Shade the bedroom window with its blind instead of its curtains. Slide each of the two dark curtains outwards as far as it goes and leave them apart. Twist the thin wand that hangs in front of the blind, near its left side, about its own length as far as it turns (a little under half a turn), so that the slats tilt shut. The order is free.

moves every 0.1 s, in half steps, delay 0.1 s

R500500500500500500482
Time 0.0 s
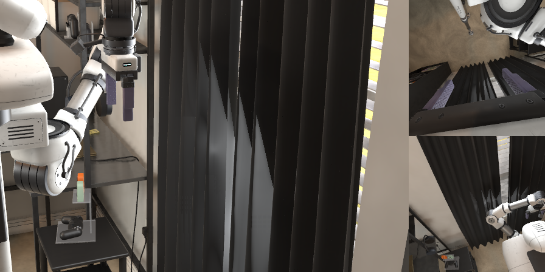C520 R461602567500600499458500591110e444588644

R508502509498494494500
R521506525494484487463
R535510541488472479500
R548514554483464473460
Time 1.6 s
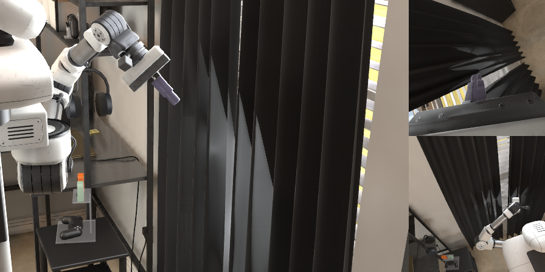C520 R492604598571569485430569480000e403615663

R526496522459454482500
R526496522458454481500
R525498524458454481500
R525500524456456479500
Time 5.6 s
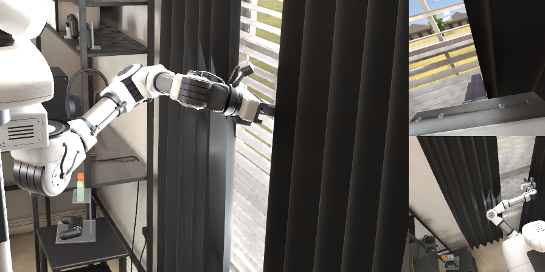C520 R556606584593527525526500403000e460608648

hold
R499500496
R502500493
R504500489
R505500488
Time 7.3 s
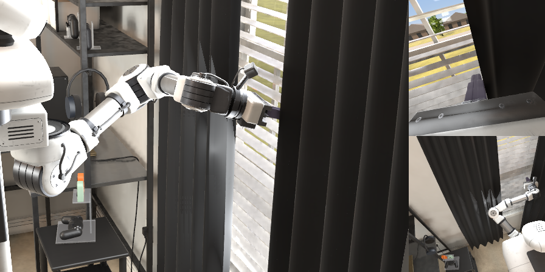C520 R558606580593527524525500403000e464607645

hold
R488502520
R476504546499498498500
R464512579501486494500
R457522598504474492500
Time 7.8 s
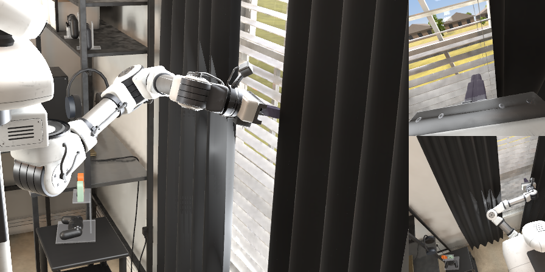C520 R555606586593527526527500404000e460608648

R453534609505458488500
R449542613507446484500
R449546613510440484500
R446544610513438484500
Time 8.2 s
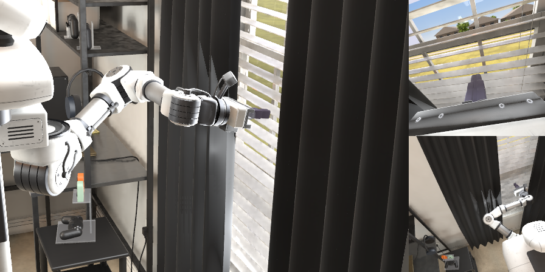C520 R545614609582516554555500417000e451610654

R443540610513440487500e493482495
R444536607512446490500e480462491
R450524596510460494500e466464497
R459512579506476498500e457482507
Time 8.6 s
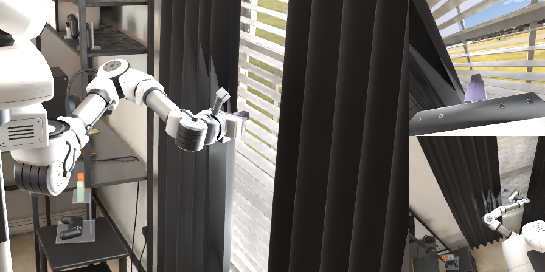C520 R533622631556504583583500444000e448606654

R464506572502488499500
R467504572
R463502583
R459502594
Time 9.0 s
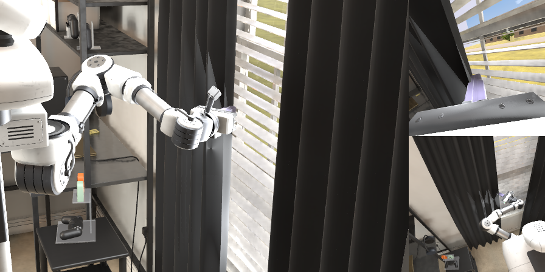C520 R526623647550501587587500450000e436604657

R456502600e389524523
R456502600e392530517
R457502598e393524509
R457502596
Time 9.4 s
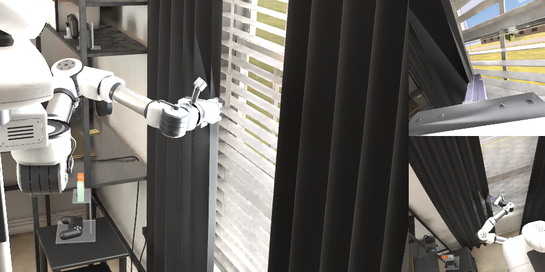C520 R517623667550502587587500450000e414609662

R464502582
R472502563
R485502536
hold
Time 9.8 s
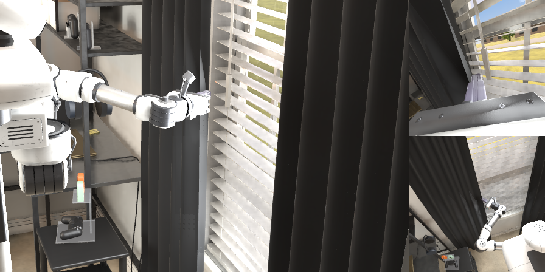C520 R510623682550502587587500450000e397613662

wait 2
R501502504
R499502508
R497502513e492496496
R496502514
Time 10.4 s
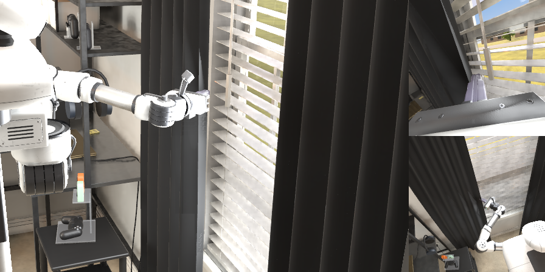C520 R509623683549502587587500451000e395613661

R496502514
R496502514
R496502514
R496502514
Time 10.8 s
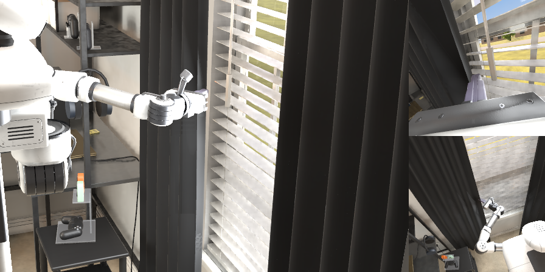C520 R508623685549502587587500451000e393613661

R496502514
R501502502500500500500
hold
hold
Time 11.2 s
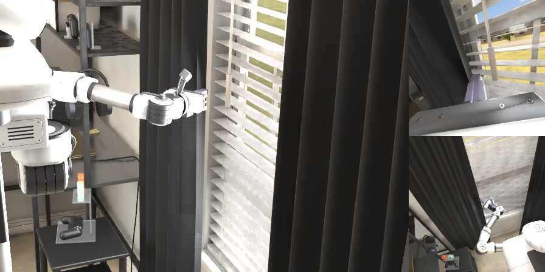C520 R508623685550502587587500450000e392614661

hold
hold
hold
R512500498500500500533
R523502494
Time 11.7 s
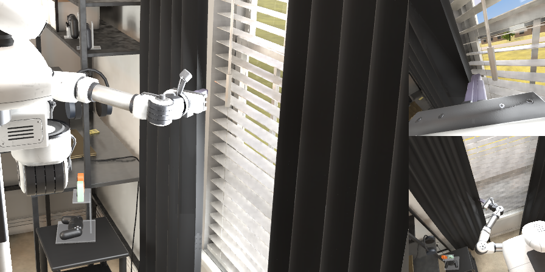C520 R508623685550502587587500450000e393614661

R544502490500500500500
R556502495500498500500
R555502504502496499500e565496509
R548500517e555494504
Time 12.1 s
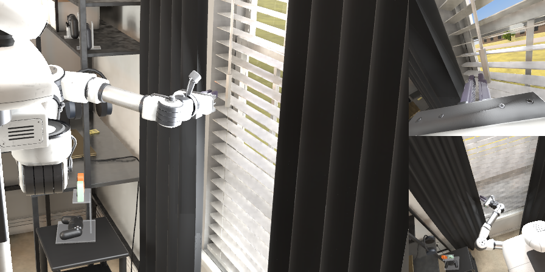C520 R515623684549501587587500451016e402614663

R539500528503498500500e538490499
R528500534e523488496
R521500535e512486495
R518498531e510490497
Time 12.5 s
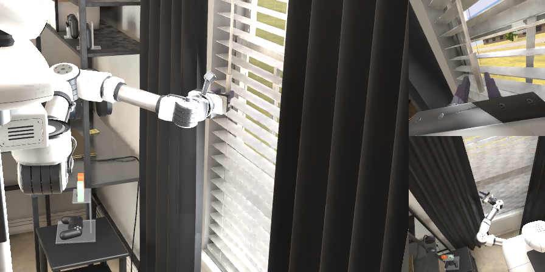C520 R524624689547500588588501453033e410612663

R516500528e509494498
R513500525e509496498
R507500515e504496499
hold
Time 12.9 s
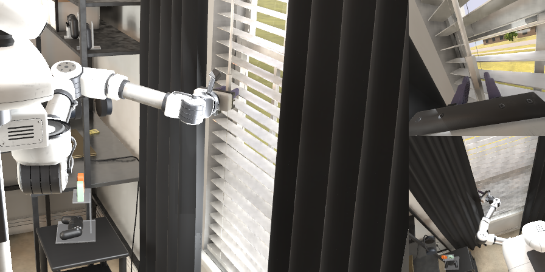C520 R527623696547500588588501453033e412610662

R501500504500500500476
hold
hold
hold
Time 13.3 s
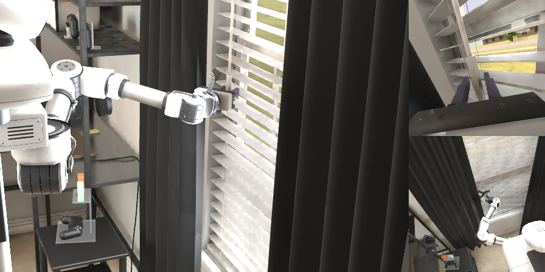C520 R527623696548500588588501452032e412610662

hold
R498500501
hold
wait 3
R497500503500482500500
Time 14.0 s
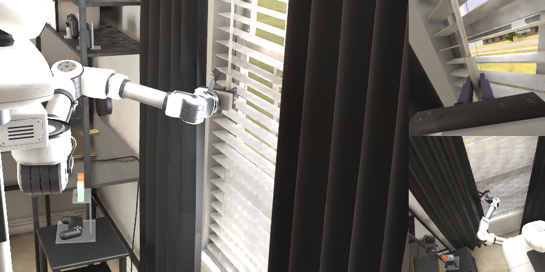C520 R528623696547500588588500453016e412610662

R495500504500462500500
R495502504499448498500
R494502502499444498500
R496502501499448498500e599494478
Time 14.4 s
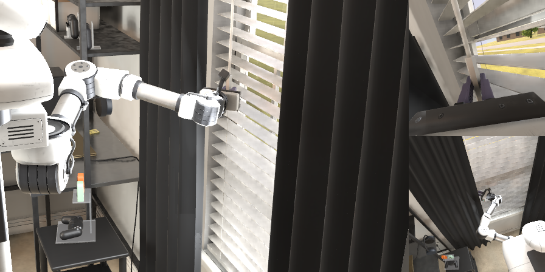C520 R526623697526500597597500474016e425610662

R500502500499458498500e582480470
R503502500500474500500
R506502501500486500514
R507502499
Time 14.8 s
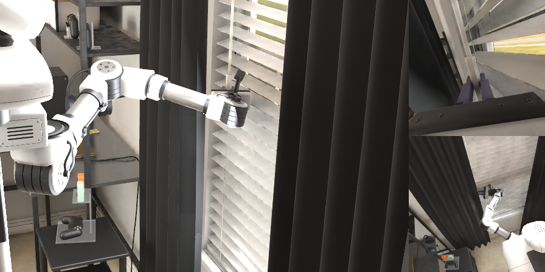C520 R525623697494500600600501506016e441608657

hold
hold
R507500499500502497500
R509498498500516497500
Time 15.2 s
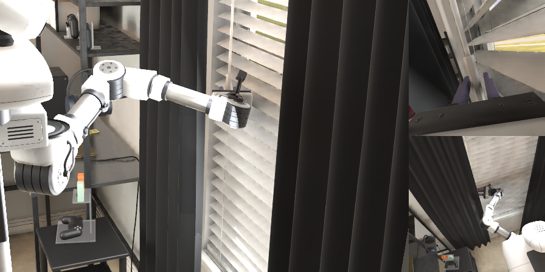C520 R525624697493500600600501507030e442608657

R510498499500532497500
R507498499500548500500
R506500501500556500500e395484512
R506500498500554500500
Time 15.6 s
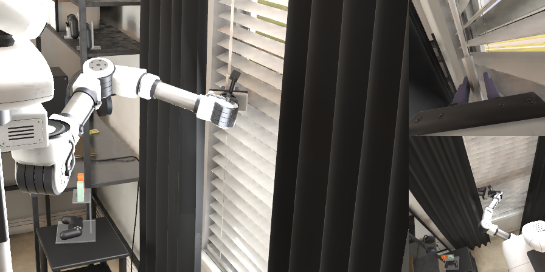C520 R527623697515500599599500485030e431606659

R506500495500544500500
R505500496500530500500
R502500499500516500479e470516507
hold
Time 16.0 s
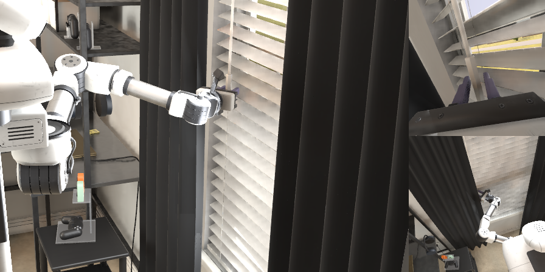C520 R527623696545500590590500455030e414605660

R500500500500502500500
hold
R500500500
hold
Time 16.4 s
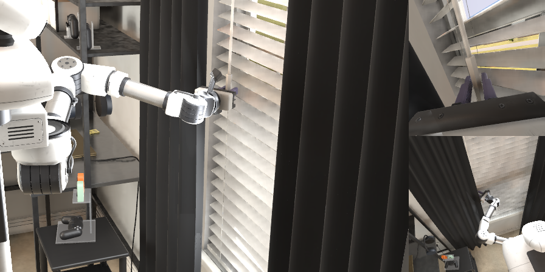C520 R528623696547500588588500453018e412607661

R498500501500496500500
R498502504500482500500
R495502504500464500500
R494502505500450500500
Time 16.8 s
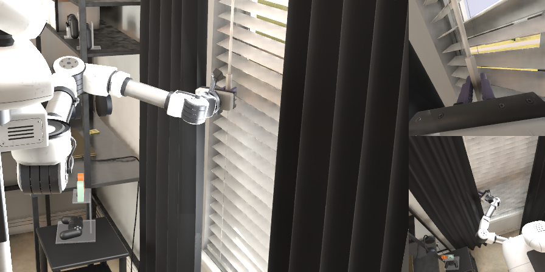C520 R527623696543500590590500457018e415607661

R495502504499442498500
R497502503499446498500
R498502501499456498500e584498476
R503502500499472498500e556486477
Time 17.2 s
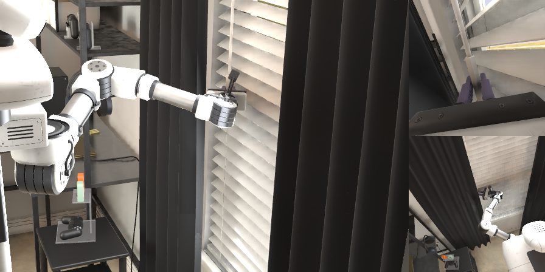C520 R525623697505500600600501495018e436609659

R506502501499486498512
Re514492491
R508502501500500500500
hold
